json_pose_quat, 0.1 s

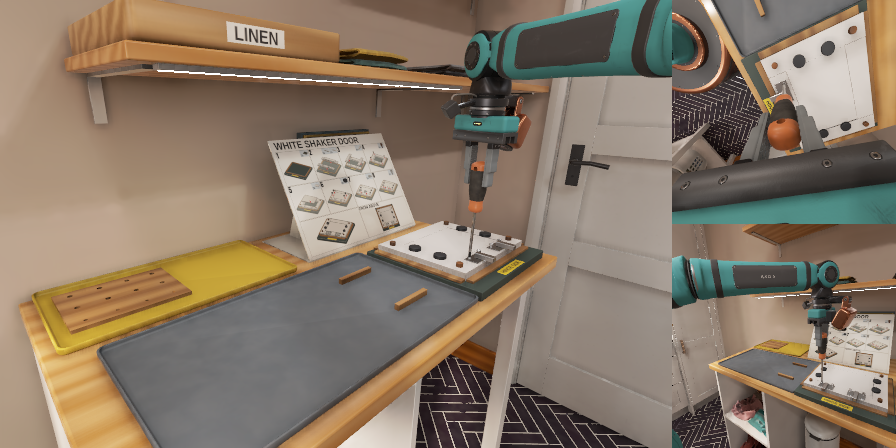R 597 8 212, 0 0 -100, 92 40 0, 31. Base. Camera -92 430 352, 94 -18 -30, -19 -98 1
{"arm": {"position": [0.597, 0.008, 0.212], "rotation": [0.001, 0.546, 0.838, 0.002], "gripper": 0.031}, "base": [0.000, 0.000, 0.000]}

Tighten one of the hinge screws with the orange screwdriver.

{"arm": {"position": [0.599, 0.009, 0.209], "rotation": [0.001, 0.794, 0.607, 0.001], "gripper": 0.026}}
